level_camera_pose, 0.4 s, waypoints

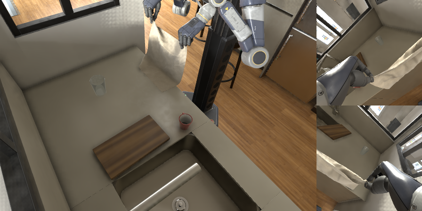R -21 600 1021, -6 100 -4, -76 -8 -64, 0, tips 15 40 125, 17 52 126, 6 45 63, -10 43 56, -22 42 51. L 128 601 809, -7 100 -4, 87 8 49, 0, tips 14 -39 126, 17 -51 126, 7 -45 63, -11 -43 56, -22 -42 51. Camera 1795, 1 79 61, 100 -2 0
R495650505494600496424492436000t500500500i500500500m500500500r500500500l500500500 L532650452493600496587508549000t500500500i500500500m500500500r500500500l500500500

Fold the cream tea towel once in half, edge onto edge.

R496667507496600497423495436000t502520492i502482492m500499501l501499501 L533667454495600497587505550001t502476491i503520492m500501501l501500500
